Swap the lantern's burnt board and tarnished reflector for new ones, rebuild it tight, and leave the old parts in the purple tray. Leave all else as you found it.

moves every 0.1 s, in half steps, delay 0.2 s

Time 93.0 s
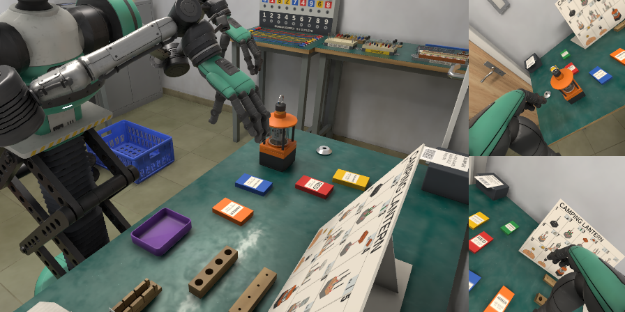C532 R500582408500600500585500447096t515488623i521606624m504606625r487607622l472604602e411556374 L500584508500600500415500552096t515512623i521394624m504394625r487393622l472396602e445596568

hold
B502502502
B508507508
R502500500 B516513516
B524520523
B530525529
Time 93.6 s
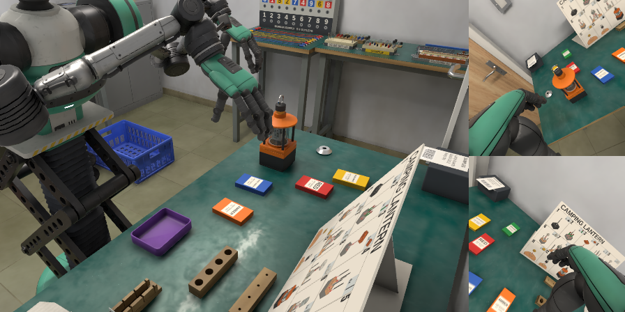C532 R505581412501600500586499449096t515488623i521606624m504606625r487607622l472604602e417556376 L502583512500600500413500550096t515512623i521394624m504394625r487393622l472396602e447595571

B534529533
B536531535
B536532535
B534530534
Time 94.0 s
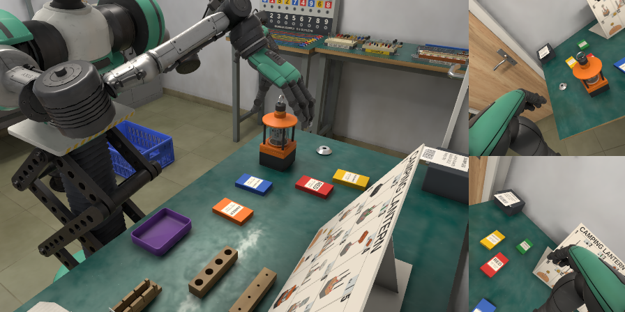C532 R530582427500600500590500457096t515488623i521606624m504606625r487607622l472604602e445556383 L518584526500600500409500542096t515512623i521394624m504394625r487393622l472396602e456596580

B531526531
B526522525
L495496497 B519516519
B511509511
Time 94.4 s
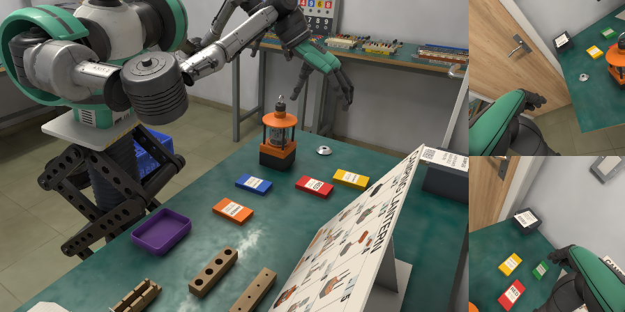C532 R549582444500600499594500465096t515488623i521606624m504606625r487607622l472604602e465556391 L529584541499600500406500534096t515512623i521394624m504394625r487393622l472396602e462596588

hold
hold
hold
hold
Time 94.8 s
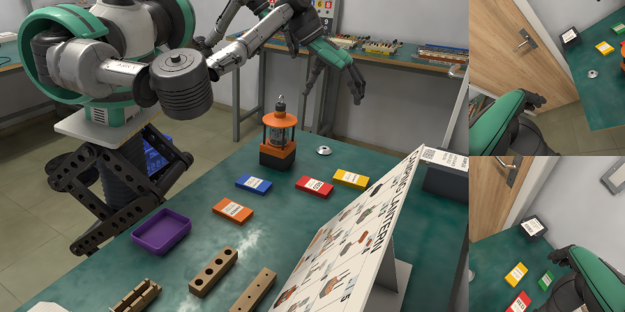C532 R555582449500600499595500468096t515488623i521606624m504606625r487607622l472604602e475556395 L532584546500600500405500532096t515512623i521394624m504394625r487393622l472396602e465595592

hold
hold
hold
hold
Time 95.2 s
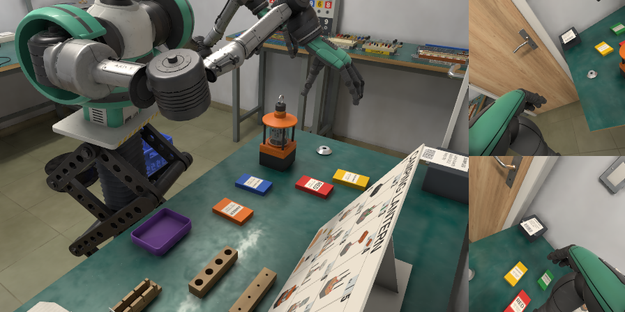C532 R555582449500600500595500468096t515488623i521606624m504606625r487607622l472604602e475556395 L532584546500600500405500532096t515512623i521394624m504394625r487393622l472396602e465595592

hold
hold
hold
hold
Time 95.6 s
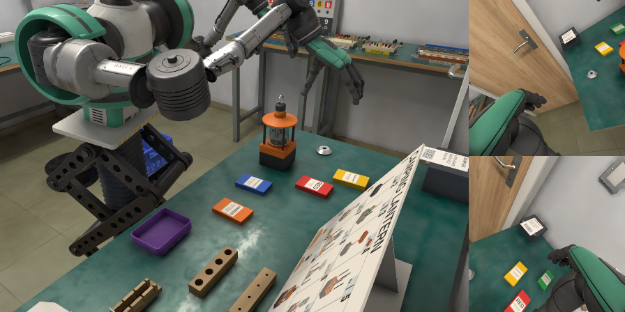C532 R555582449500600500595500468096t515488623i521606624m504606625r487607622l472604602e475556395 L532584546500600500405500532096t515512623i521394624m504394625r487393622l472396602e465595592

Li501500500m501500500r500516501l500505502
Li502500500r500543492l502529507
Li502500500m502500500r502561465l506557491
Lr503546448l507557463
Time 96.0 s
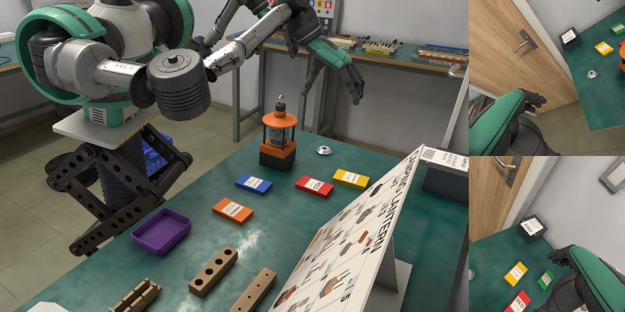C532 R555582449500600500595500468096t515488623i521606624m504606625r487607622l472604602e475556395 L532584546500600500405500532096t515512623i522395624m505394625r487415621l472407607e465595592

Ll504530455
Lr501503482l500506469
Ll500500491
Lr500499496l501500496
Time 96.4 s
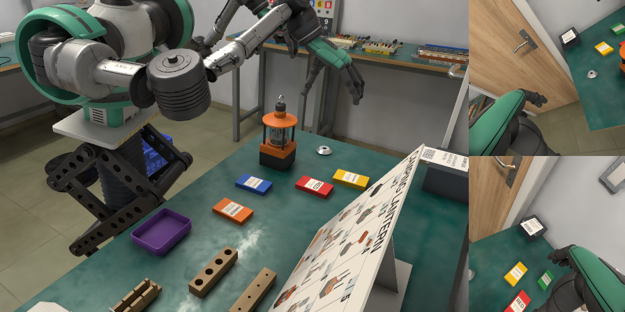C532 R555582449500600500595500468096t515488623i521606624m504606625r487607622l472604602e475556395 L532584546500600500405500532096t515512623i523394624m506394625r490461570l478461564e465595592

hold
Ri501500500m501500500r500484501l500495502 Lr500500498
Ri502500500r500456492l502471507 Lr500500499
Ri502500500m502500500r502439465l506443491
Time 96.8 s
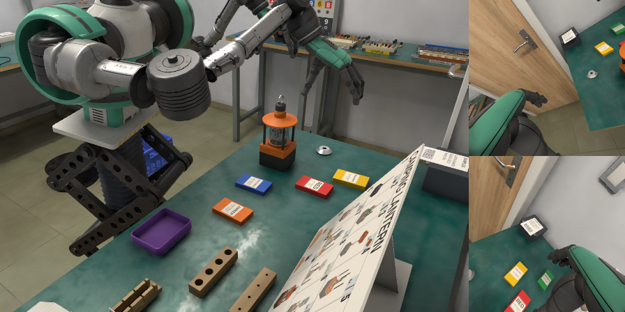C532 R555582449500600500595500468096t515488623i521606624m504606625r487606622l472604602e475556395 L532584546500600500405500532096t515512623i523394624m506394625r490460567l479461560e465595592

Rr503455448l507443463
Rl504470455
Rl500494469
Rl500500491
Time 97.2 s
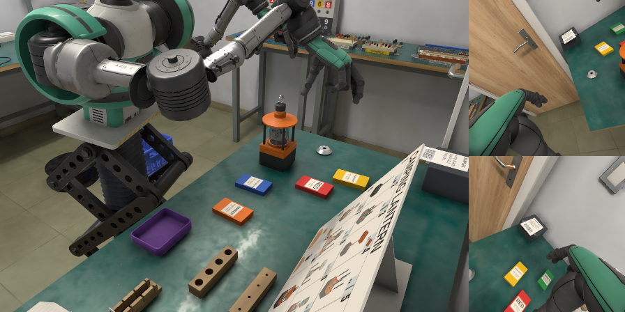C532 R555582449500600500595500468096t515488623i523606624m506606625r490540573l479538572e475556395 L532584546500600500405500532096t515512623i523394624m506394625r490460566l479461560e465595592

Rr500501496l501500496
R500500502
R500502510504500499500r500500498
R499506520512498501500r500500499e500500500
